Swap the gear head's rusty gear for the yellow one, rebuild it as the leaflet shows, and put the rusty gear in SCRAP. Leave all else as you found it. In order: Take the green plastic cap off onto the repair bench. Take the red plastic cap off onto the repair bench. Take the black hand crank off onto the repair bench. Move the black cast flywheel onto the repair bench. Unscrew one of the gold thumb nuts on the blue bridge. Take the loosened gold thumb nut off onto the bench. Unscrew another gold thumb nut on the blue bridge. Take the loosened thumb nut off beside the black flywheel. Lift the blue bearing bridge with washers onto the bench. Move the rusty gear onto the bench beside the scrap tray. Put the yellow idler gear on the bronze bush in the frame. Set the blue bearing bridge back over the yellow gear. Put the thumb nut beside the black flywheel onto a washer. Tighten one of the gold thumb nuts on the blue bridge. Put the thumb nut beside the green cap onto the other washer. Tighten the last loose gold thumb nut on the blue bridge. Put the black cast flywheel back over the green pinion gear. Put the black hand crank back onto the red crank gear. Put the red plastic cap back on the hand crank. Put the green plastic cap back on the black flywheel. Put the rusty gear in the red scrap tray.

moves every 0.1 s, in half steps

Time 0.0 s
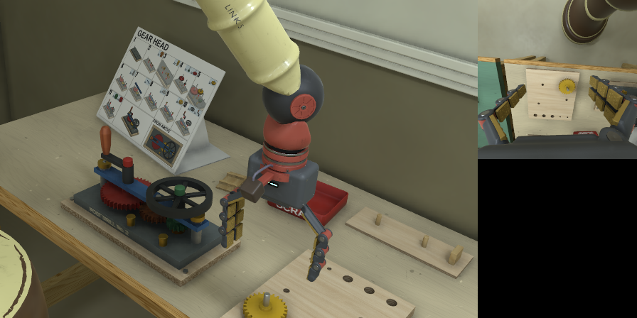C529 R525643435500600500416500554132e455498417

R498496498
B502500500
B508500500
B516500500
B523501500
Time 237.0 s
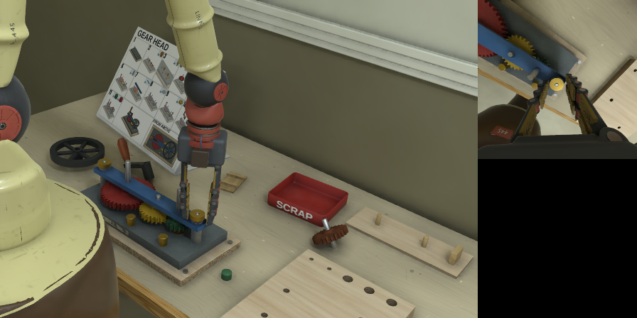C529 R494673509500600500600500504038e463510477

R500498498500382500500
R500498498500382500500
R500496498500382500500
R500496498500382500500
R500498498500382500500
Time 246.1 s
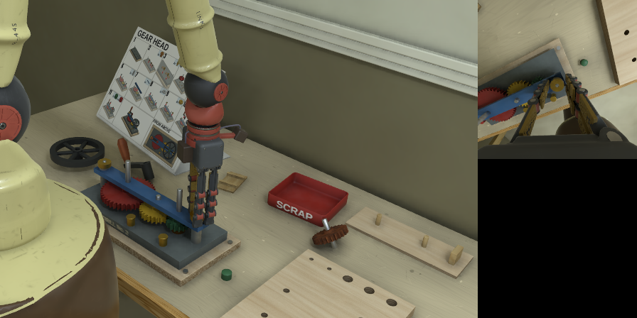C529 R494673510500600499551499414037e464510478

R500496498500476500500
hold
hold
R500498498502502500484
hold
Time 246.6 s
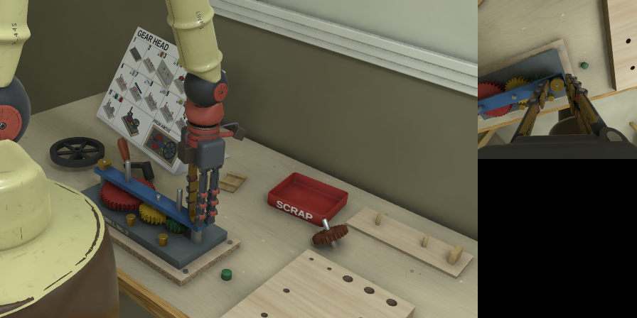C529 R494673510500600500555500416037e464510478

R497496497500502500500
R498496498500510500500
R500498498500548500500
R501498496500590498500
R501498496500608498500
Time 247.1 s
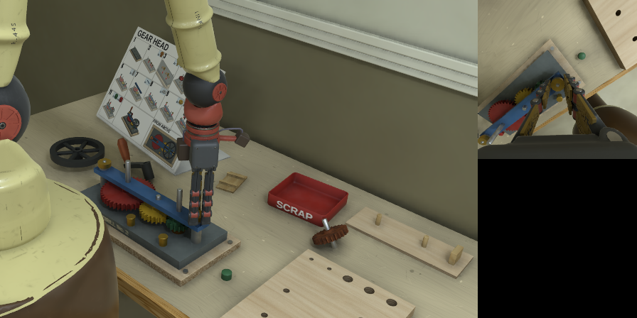C529 R494673510501600500512500401030e463509478

R501498496500610500500
R499498496500610500500
R499498496500610500500
R500498498500610500500
R500498498500610500500
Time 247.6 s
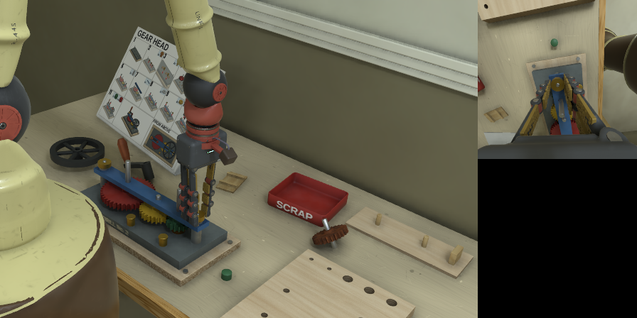C529 R494673510500600500420500440029e463510478

R500498498500610500500
R500498498500610500500
R500498498500610500500
R500498498500610500500
R500498498500610500500
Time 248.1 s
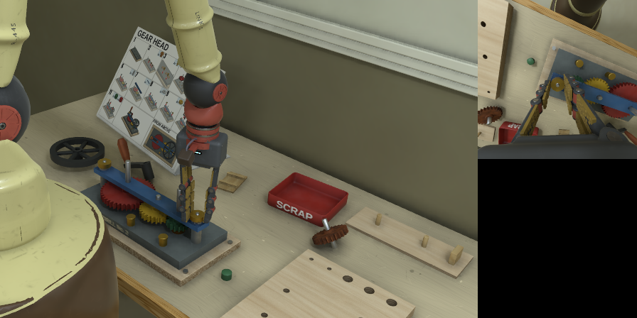C529 R494673509500600500404500528029e463510478

R500498500500610498500
R500498500500610498500
R502498500500606500500
R502496500500582500500
R504496499500554498500
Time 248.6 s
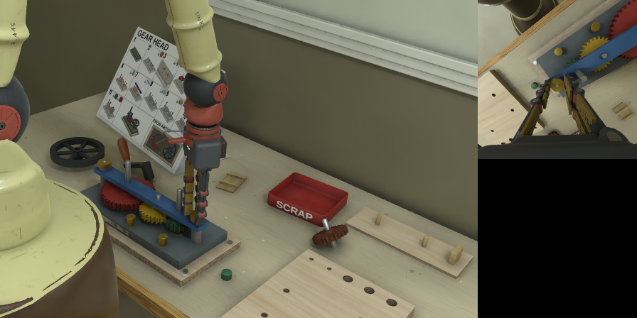C529 R494673510500600499470501595030e464510478

R500498498500496500500
hold
hold
hold
hold
R497498497500532500500
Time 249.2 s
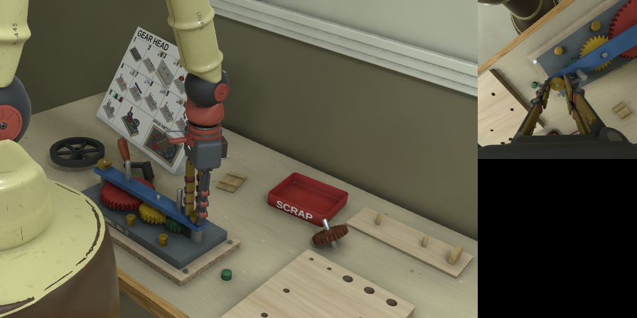C529 R494673510500600499466500594029e464510478

R497498497500560500500
R497498497500548500500
hold
hold
hold
R498496498500502500540
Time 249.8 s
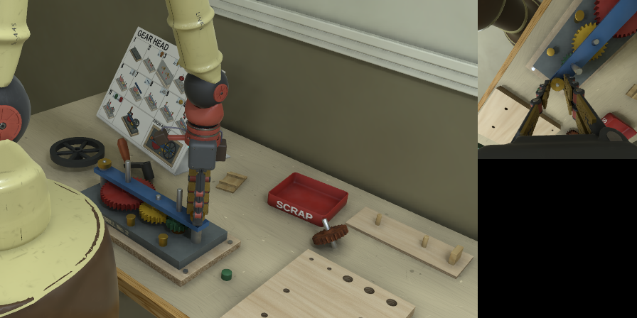C529 R494673509500600500494500600029e464510478

R498494498500502500540
R498494498500502500540
R498492498500500500540
R500494498500500500540
R500494498500500500540
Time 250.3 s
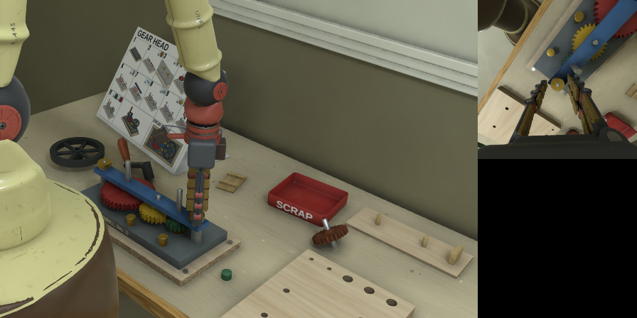C529 R494673509500600499495501600052e463509478

R500486498500500500540
R500472498500498500540
R500444500500488500540
R498416500500476500538
R493398504500468500500
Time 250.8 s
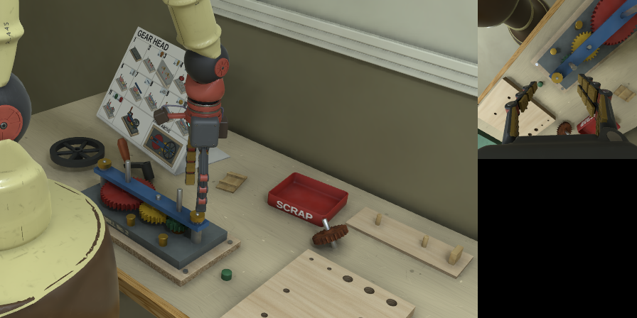C529 R494659510500600500482500598096e457502472

R488392509500466500500
R485392516500464502500
R480394519498464502500
R471398527498464502500
R465404535498464500500
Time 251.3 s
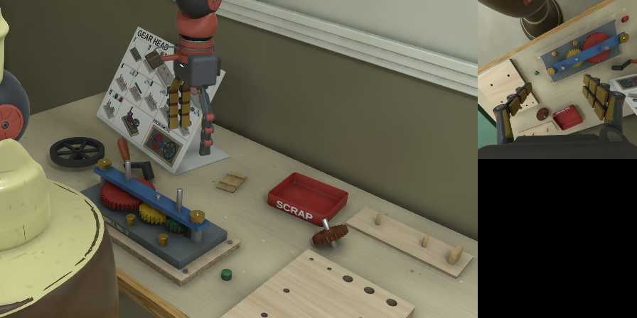C529 R488631515500600500451501587112e442489459

R454412543500464500500
R446420551500462502500
R439432559500462502500
R434444564498464502500
R429458567498464502500
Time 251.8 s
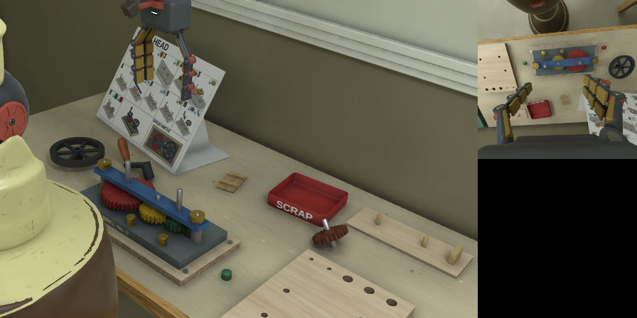C529 R472612531501600499424502565112e432485455

R426470572500464502500
R422482573501464504500
R422490573503462503500
R422498571502462502500
R422504571502464502500
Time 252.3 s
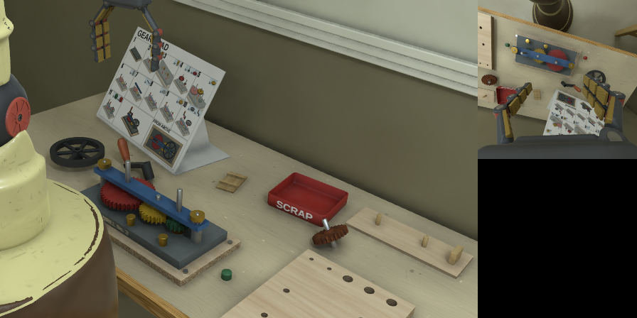C529 R450610551502600499406502535112e428486464

R424512572500464502500
R424518572501464504500
R425524570503464503500
R427532568502462502500
R429542565502462502500
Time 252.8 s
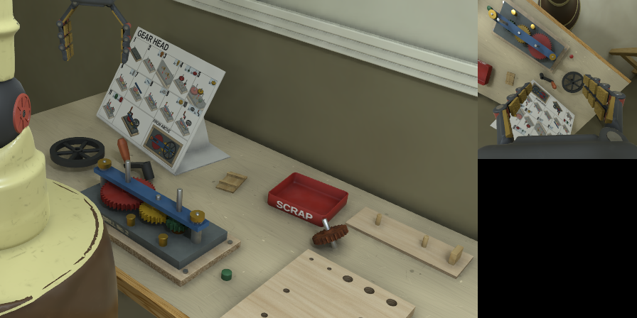C529 R430617571501600499400501501112e424492481

R432550562502464502500
R437560557502464502500
R442568552503464503500
R449578546503464503500
R454586541502462502500
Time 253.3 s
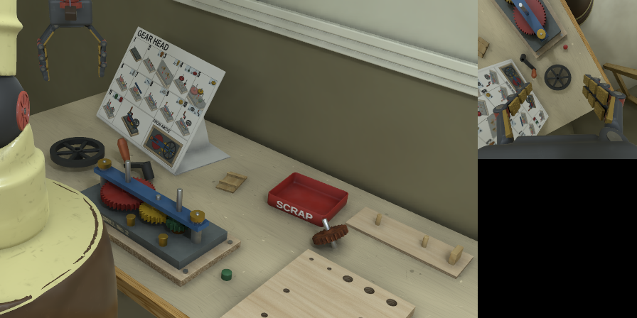C529 R414635586501600499405500468112e418504499

R462594533502462502500
R467598528502464502500
R476600520502464502500
R481602515504464501500
R487600507504464501500
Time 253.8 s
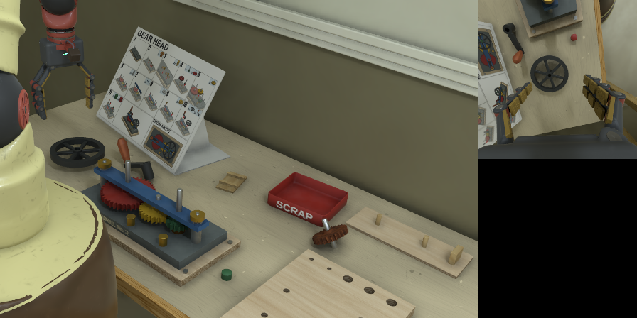C529 R407662594501600499422500438112e413521515

R490594502502468502500
R496578501502474502500
R500560498502478502500
R500538498502486502500
R501522496502494500500
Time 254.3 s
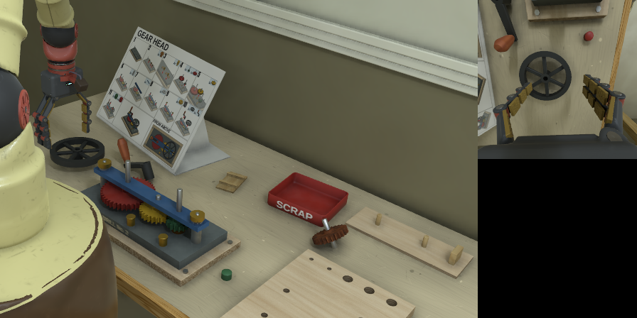C529 R406680595500600500436500424112e412533523

R501508496502498500500
hold
hold
hold
hold
R502504500
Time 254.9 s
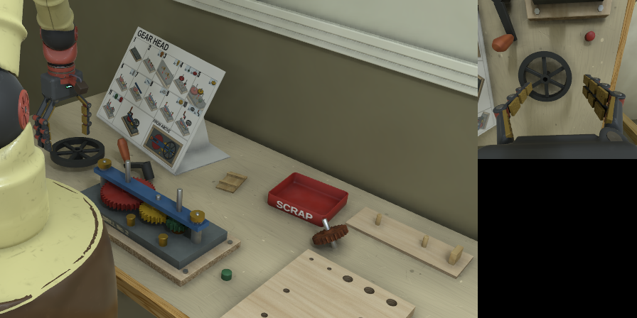C529 R406681595500600500436500423112e412534523

R504514501
R507528503
R509536504500502500500
R507534503
R503528497
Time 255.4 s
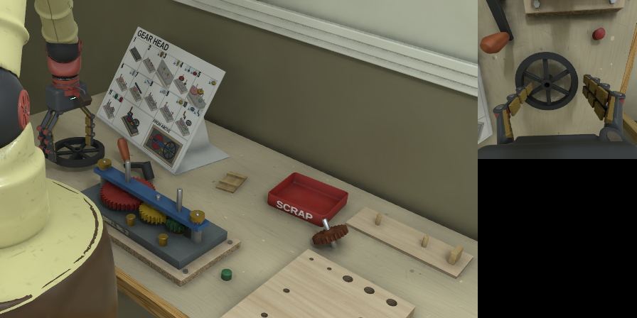C529 R407690596500600500435500424112e412541527

R499518496
R499510496
hold
hold
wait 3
R501494496
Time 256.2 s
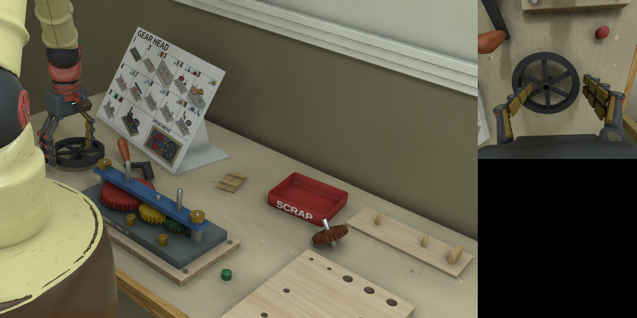C529 R407692596500600500435500424112e412543528

hold
hold
hold
R502496498500500500468
hold
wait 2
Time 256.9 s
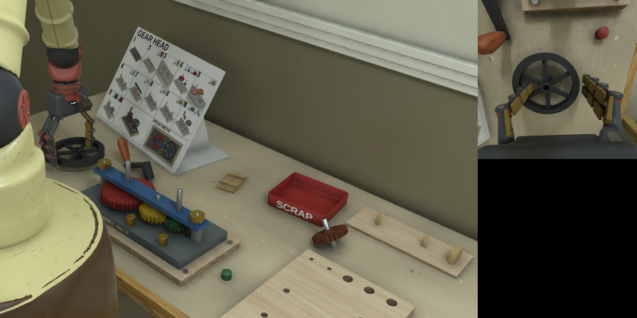C529 R407692596500600500435500424106e412543528

hold
hold
hold
hold
hold
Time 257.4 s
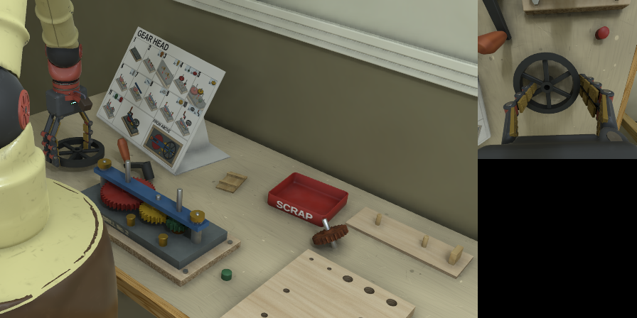C529 R407692596500600500435500424094e412543528

R499498496
R499490496
R499476496
R503448495
R509412494
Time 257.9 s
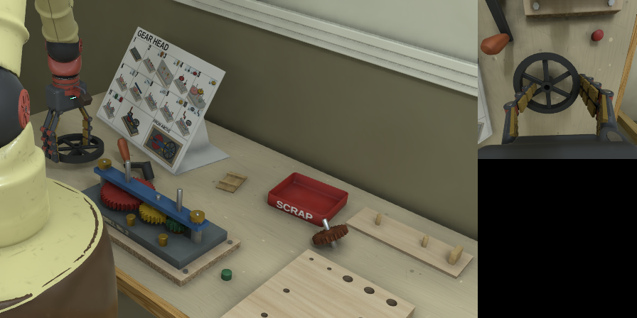C529 R408686595500600499435499424094e413540526

R520388479
R531386464
R543398454
R553414443
R561428435
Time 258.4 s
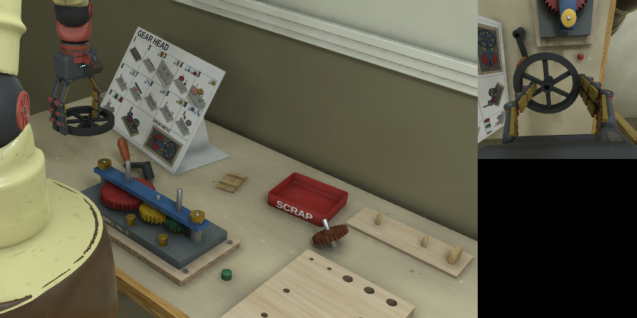C529 R418662583500600500435500424093e418518512

R568440427
R570450421500498498500
R572460418
R573466416
R573474416
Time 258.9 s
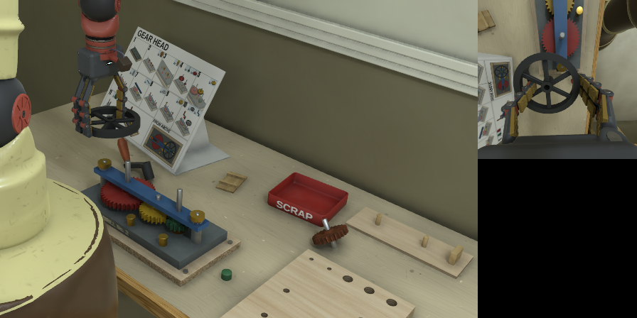C529 R435653564500600500436500423093e427505495

R573478416
R575480415
R577482415
R577482415
R575480415
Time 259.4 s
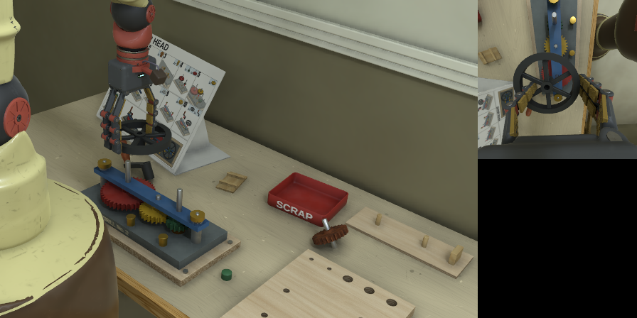C529 R458649539499600500436500423093e436498481

R575480415500500498500
R574482418
R568484421
R560488431
R552496441
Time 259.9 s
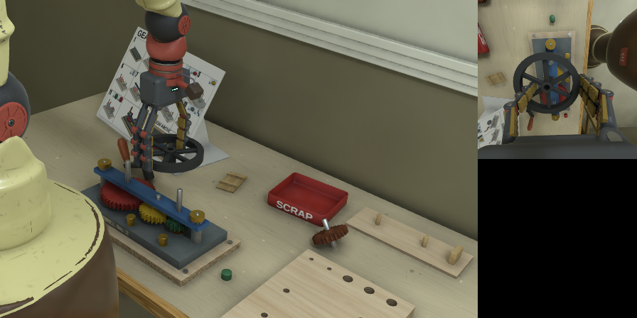C529 R475647519499600500436500423093e442494468

R541508454
R526518470
R513520485
R505512495
R502502498
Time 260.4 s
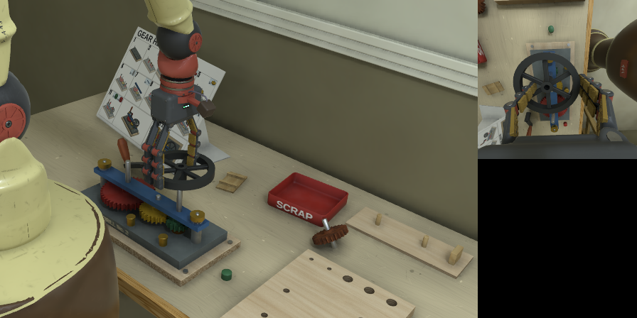C529 R480653514500600499436499423093e447496469

hold
R499494496
hold
hold
hold
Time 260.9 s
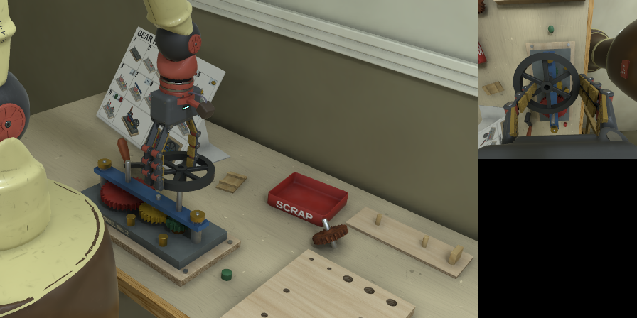C529 R480653514500600499436499423093e447496469

hold
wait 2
R502494498
hold
R502498498
R500502498
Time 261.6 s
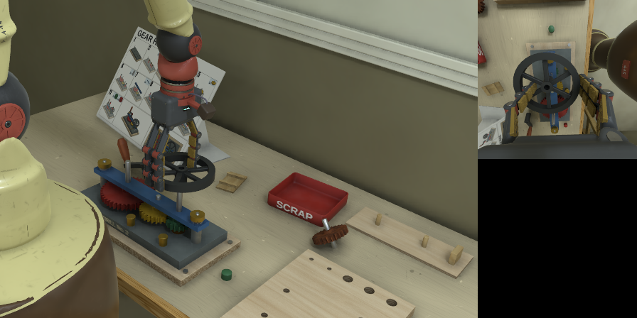C529 R481654514500600499436499423093e447497470

R500504498
R500502498
R500502498
R500502498
R502502498
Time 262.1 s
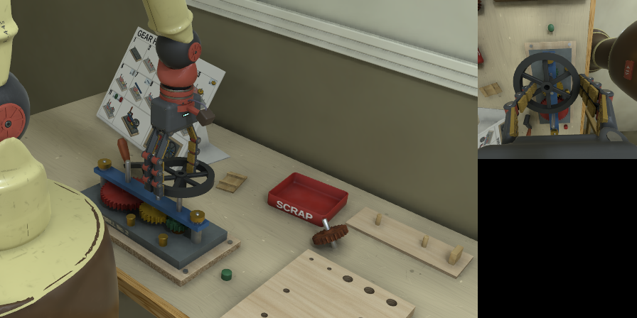C529 R481657514500600499436499423093e449498472

R502504498
R499504496
R499504496
R500502498
R500502498
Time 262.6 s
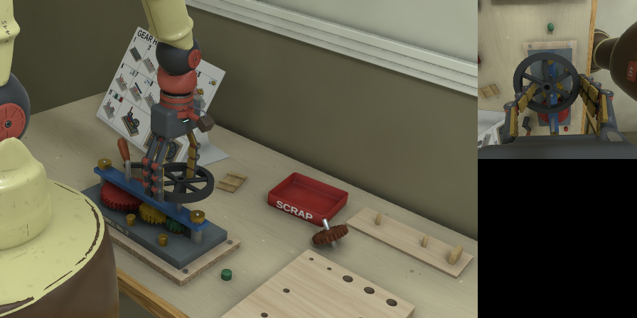C529 R481661514500600499436499423093e450500474

R500502498
R502504498
R502504498
R502502498
R500502498
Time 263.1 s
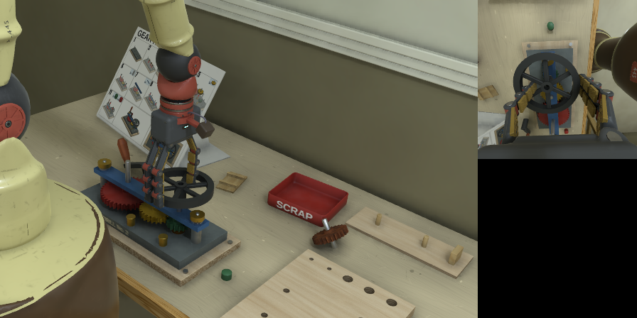C529 R481664514500600499436499423093e452502475

R500502498
R500504498
R499504496
R499504496
R502502498
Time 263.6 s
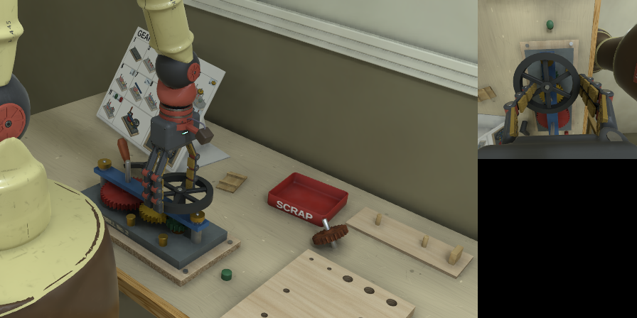C529 R480667514500600499436499423093e453504477

R502502498
R500502498
R500504498
R500500498
hold
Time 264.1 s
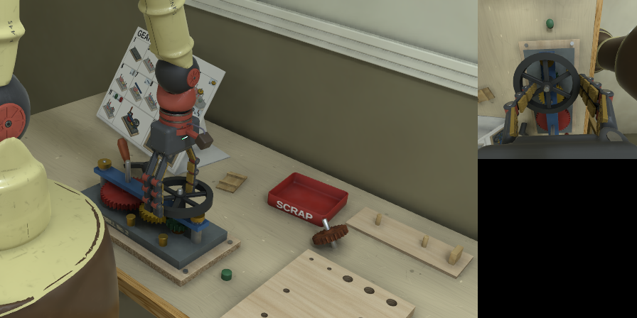C529 R480669514500600499436500423093e454506479

hold
R502498498502498500518
R502496498
R500496498500500500500
R500494498
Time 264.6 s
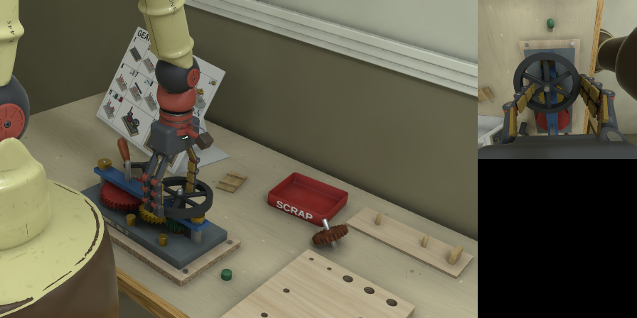C529 R481669514500600500437500423099e454506479

hold
R499494496
R499488496
R499480496
R499464496
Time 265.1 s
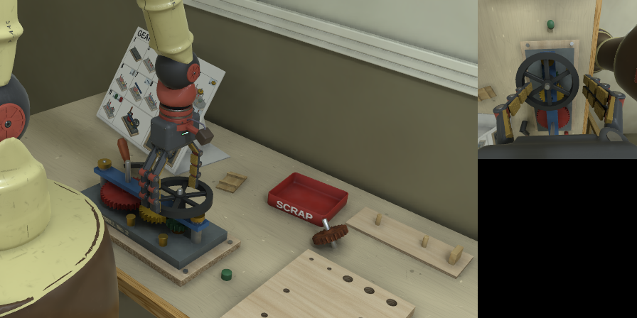C529 R480666514500600500437500423112e453504478

R502448498
R502448498
R500462498
R500482498
hold
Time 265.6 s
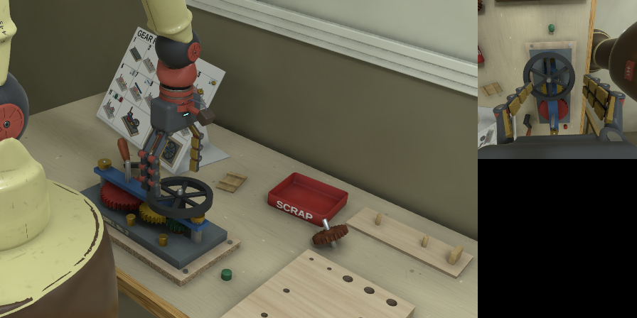C529 R481657514500600500437500423112e449498472

hold
R499496496
R497496497500500500460
R494496510500500498460
R490496527499500496460
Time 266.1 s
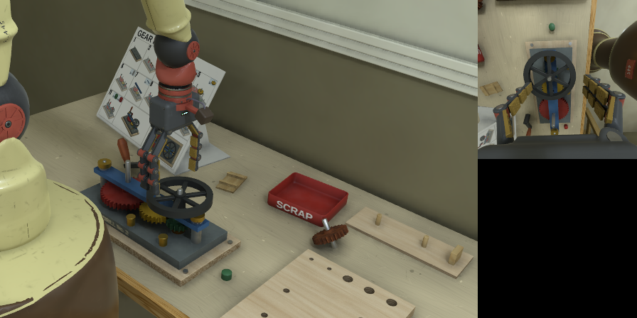C529 R480657516501600499436500423112e448499472

R479494552497500495500
R468492575494500493500
R461492591492500492500
R456492598494500491500
R456490598494500491500
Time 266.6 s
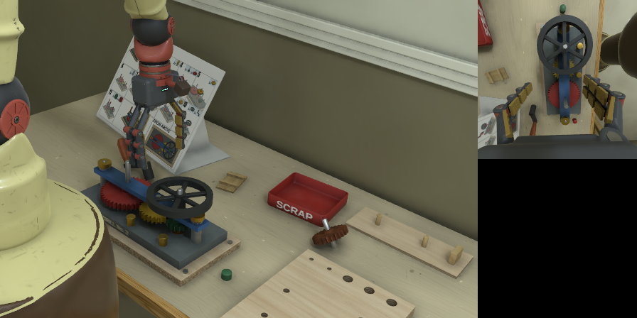C529 R470655539509599492436500423111e442502485

R458490596494500493500
R460490595494500493460
R460492597496500491460
R460494597496500491460
R458498596494500491460
